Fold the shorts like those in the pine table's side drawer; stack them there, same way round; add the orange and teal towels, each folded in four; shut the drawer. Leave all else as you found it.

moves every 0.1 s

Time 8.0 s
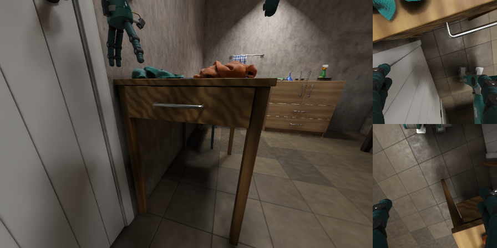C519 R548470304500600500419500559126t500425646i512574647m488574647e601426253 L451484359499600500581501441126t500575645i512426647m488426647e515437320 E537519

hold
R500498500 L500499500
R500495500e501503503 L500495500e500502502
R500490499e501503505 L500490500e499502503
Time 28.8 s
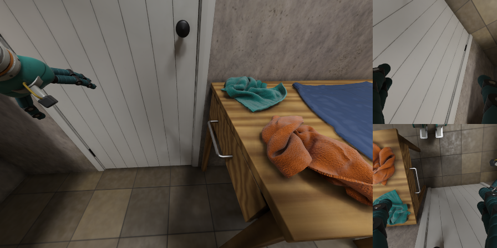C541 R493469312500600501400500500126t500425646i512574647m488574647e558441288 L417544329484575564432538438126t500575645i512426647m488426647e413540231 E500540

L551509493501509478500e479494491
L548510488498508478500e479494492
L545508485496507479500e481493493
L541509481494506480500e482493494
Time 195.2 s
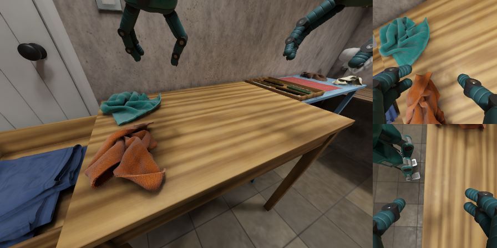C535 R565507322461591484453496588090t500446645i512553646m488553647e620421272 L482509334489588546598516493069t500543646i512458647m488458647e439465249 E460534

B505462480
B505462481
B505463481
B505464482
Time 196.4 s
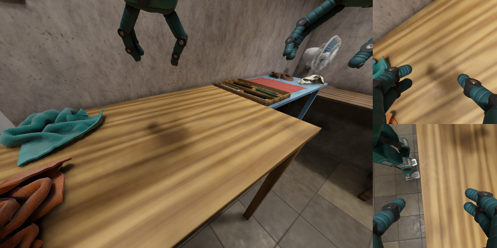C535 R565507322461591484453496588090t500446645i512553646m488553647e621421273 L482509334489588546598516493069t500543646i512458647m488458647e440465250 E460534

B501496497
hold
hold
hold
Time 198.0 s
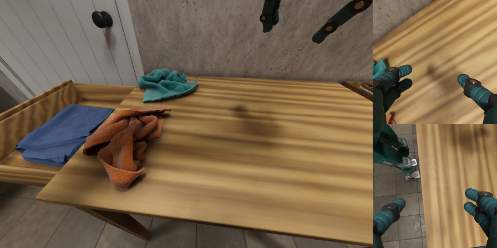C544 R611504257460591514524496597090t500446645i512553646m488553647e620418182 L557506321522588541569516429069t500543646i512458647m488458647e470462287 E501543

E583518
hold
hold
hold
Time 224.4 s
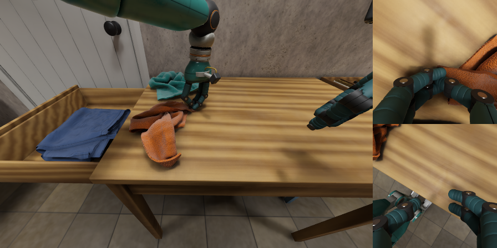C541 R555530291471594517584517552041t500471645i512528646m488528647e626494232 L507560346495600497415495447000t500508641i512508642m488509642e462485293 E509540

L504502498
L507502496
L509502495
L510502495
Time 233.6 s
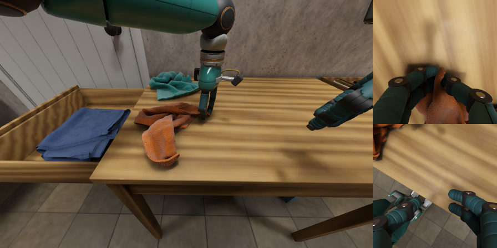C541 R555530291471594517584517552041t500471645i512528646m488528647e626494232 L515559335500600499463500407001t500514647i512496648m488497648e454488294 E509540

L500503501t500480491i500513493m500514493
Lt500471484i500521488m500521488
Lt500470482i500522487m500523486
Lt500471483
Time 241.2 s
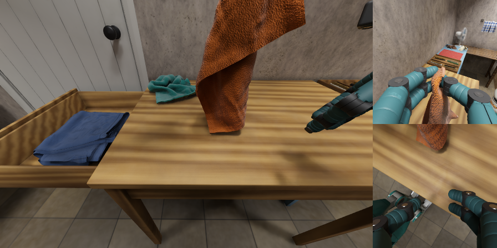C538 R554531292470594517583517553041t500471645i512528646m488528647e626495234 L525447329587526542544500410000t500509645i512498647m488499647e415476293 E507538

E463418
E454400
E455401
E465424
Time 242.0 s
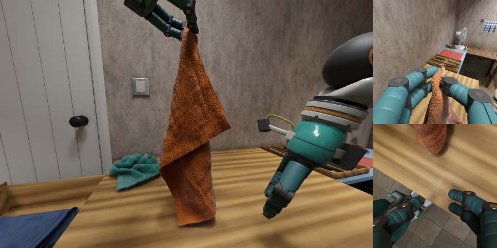C509 R538542301467594509568517571041t500471645i512528646m488528647e621506262 L501458330574526562564500423000t500509645i512498647m488499647e402487269 E494509

hold
hold
hold
hold
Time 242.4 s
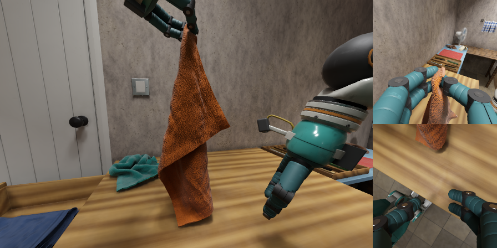C509 R537542301467594509568517571041t500471645i512528646m488528647e621506262 L501458330574526562564500423000t500509645i512498647m488499647e402487269 E494509

hold
hold
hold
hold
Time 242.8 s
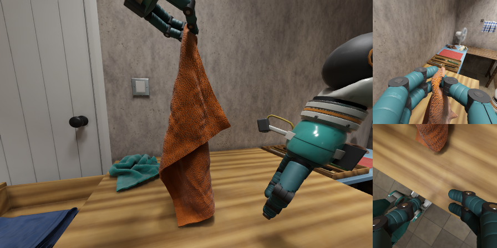C509 R537542301467594509568517571041t500471645i512528646m488528647e621506262 L501458330574526562564500423000t500509645i512498647m488499647e402487269 E494509

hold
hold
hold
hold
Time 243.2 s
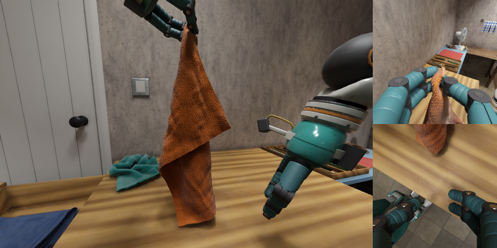C509 R537542301467594509568517571041t500471645i512528646m488528647e621506262 L501458330574526562564500423000t500509645i512498647m488499647e402487269 E494509

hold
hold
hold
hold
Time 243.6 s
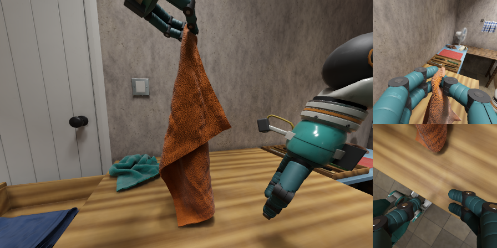C509 R537542301467594509568517571041t500471645i512528646m488528647e621506262 L501458330574526562564500423000t500509645i512498647m488499647e402487269 E494509

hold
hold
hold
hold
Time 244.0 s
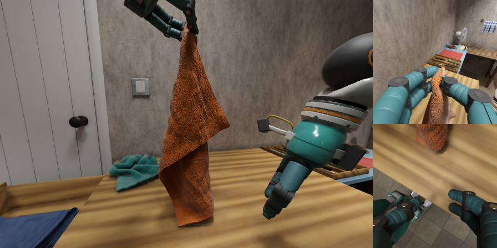C509 R537542301467594509568517571041t500471645i512528646m488528647e621506262 L501458330574526562564500423000t500509645i512498647m488499647e402487269 E494509

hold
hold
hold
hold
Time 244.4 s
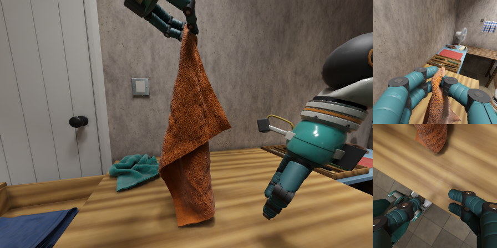C509 R537542301467594509568517571041t500471645i512528646m488528647e621506262 L501458330574526562564500423000t500509645i512498647m488499647e402487269 E494509

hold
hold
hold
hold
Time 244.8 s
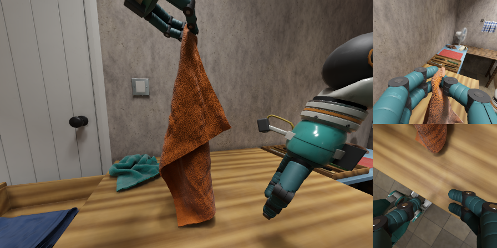C509 R537542301467594509568517571041t500471645i512528646m488528647e621506262 L501458330574526562564500423000t500509645i512498647m488500647e402487269 E494509

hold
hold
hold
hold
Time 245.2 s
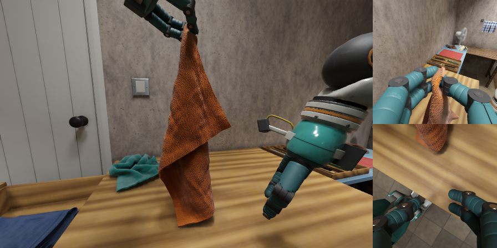C509 R537542301467594509568517571041t500471645i512528646m488528647e621506262 L501458330574526562564500423000t500509645i512498647m488500647e402487269 E494509

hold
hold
R503497501502498502500t500498500i500502500m500502500
R506494502504496504500
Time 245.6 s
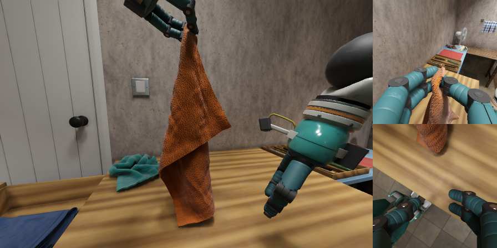C509 R538541301465593510566517573042t500470645i512529646m488529647e622505261 L501458330574526562564500423000t500509645i512498647m488500647e402487269 E494509

R509490503506494507500
R510488504508492509500
R511487504509491509500
R512487504509491509500
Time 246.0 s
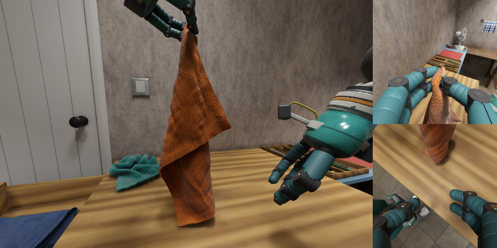C509 R542536303452586516555515582044t500469645i512530646m488530647e629503253 L501458330574526562564500423000t500509645i512498647m488500647e402487269 E494509

R512487505508491510500
R511487505508491510500
R511487505509491509500
R510488505509491509500
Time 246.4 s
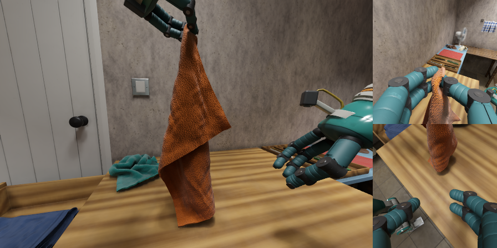C509 R547530306438576519542511590044t500469645i512530646m488530647e634502244 L501458330574526562564500423000t500509645i512498647m488500647e402487269 E494509

R506488506508492510500 L500500500
R501488506508494512500
R497488507508497513500
R493489508508499514500
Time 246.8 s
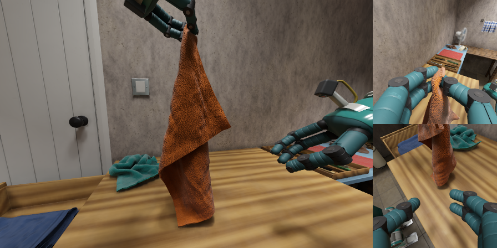C509 R547524308424561522533507594044t500469645i512530646m488530647e635508238 L501458330574526562564500423000t500509645i512498647m488500647e402487269 E494509

R491489508507500514500
R491489508507500514500
R491489508507500514500
R490488508507500514500
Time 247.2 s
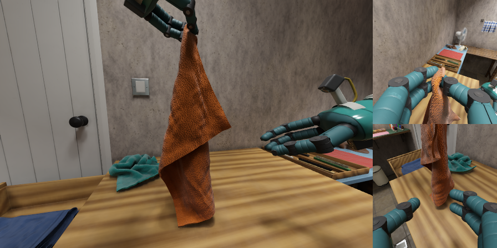C509 R542519312413542527532505595044t500469645i512530646m488530647e631518236 L501458330574526562564500423000t500509645i512498647m488500647e402487269 E494509

R489489508507499514500
R489489508507499514500
R490489509507500514500
R490489508507500514500
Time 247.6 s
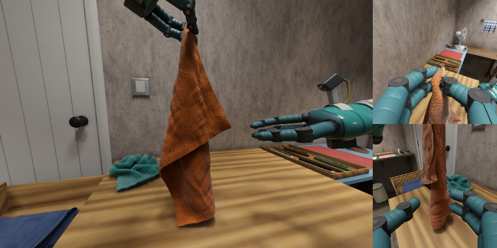C509 R538513316406520530530502595044t500469645i512530646m488530647e624528235 L501458330574526562564500423000t500509645i512498647m488500647e402487269 E494509

R492492506506500511500
R494494505504500508500
R497496503
hold
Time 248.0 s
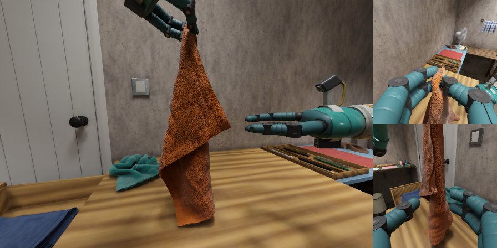C509 R535511317405509530530500595044t500469645i512530646m488530647e618534236 L501458330574526562564500423000t500509645i512498647m488500647e402487269 E494509

R500500500500500500500
hold
hold
R495500501
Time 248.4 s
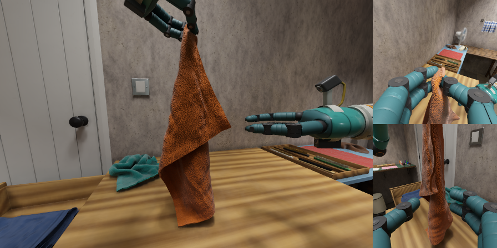C509 R535511317405509530530500595044t500469645i512530646m488530647e618534236 L501458330574526562564500423000t500509645i512498647m488500647e402487269 E494509

R489500503
R482500506
R477500508
R475500508
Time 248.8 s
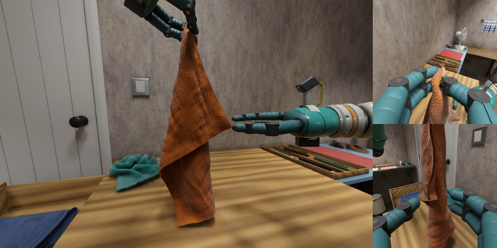C509 R527511320405509530530500595044t500469645i512530646m488530647e616535240 L501458330574526562564500423000t500509645i512498647m488500647e402487269 E494509

R476500507
R481500506
R486500505
R493500502
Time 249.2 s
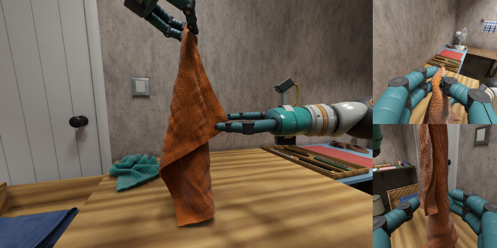C509 R519511322405509530530500595044t500469645i512530646m488530647e612535246 L501458330574526562564500423000t500509645i512498647m488500647e402487269 E494509

hold
hold
R500500500
hold
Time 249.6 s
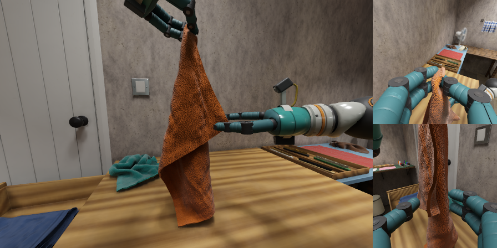C509 R519511322405509530530500595044t500469645i512530646m488530647e612535246 L501458330574526562564500423000t500509645i512498647m488500647e402487269 E494509

Rt500505500i500496500m500495500
hold
Rt500505500i500496500m500495500
Rt500505500i500496500m500495500
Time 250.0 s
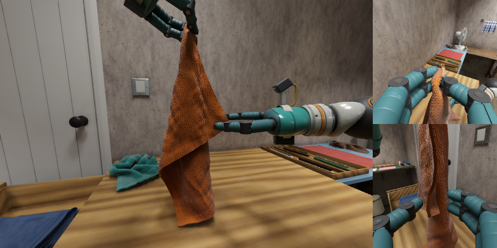C509 R519511322405509530530500595034t500474645i512526646m488525647e612535246 L501458330574526562564500423000t500509645i512498647m488500647e402487269 E494509

Rt500505500i500496500m500495500
Rt500505500i500496500m500495500
Rt500505500i500496501m500495500
Rt500505500i500496501m500495500
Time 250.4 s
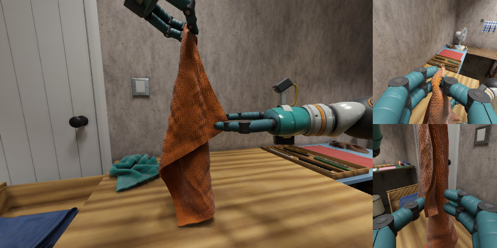C509 R519511322405509530530500595023t500480645i512521647m488519647e612535246 L501458330574526562564500423000t500509645i512498647m488500647e402487269 E494509

Rt500505500i500495500m500495500
Rt500505500i500494500m500494500
Rt500505500i500494500m500494500
Rt500505500i500495500m500494500
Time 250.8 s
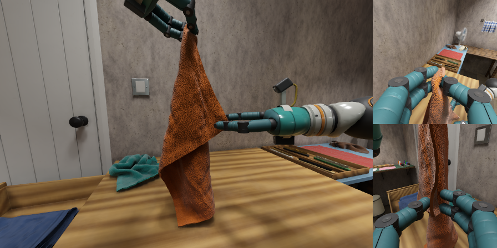C509 R519511322405509530530500595010t500486645i512515647m488513647e612535246 L501458330574526562564500423000t500509645i512498647m488500647e402487269 E494509

Rt500505500i500494500m500494500
Rt500505500i500494500m500494500
Rt500505500i500494500m500494500
Rt500505500i500494500m500494500
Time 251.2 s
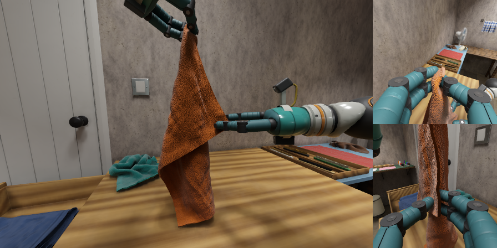C509 R519511322405509530530500595001t500490646i512509647m488508648e612535246 L501458330574526562564500423000t500509645i512498647m488500647e402487269 E494509

Rt500506499i500493499m500493499
Rt500502499i500493499m500492498
Ri500492499m500495498
Rt500511495i500492496m500490495
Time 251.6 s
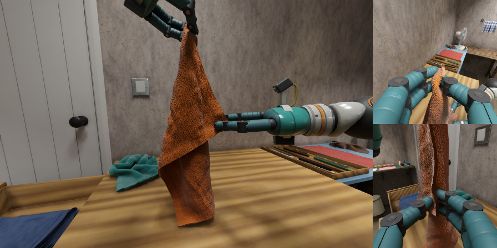C509 R519511322405509530530500595000t500489647i512505648m488507649e612535246 L501458330574526562564500423000t500509645i512498647m488500647e402487269 E494509

Rt500522489i500486492m500482491
Rt500531482i500479487m500475486
Rt500531482
hold
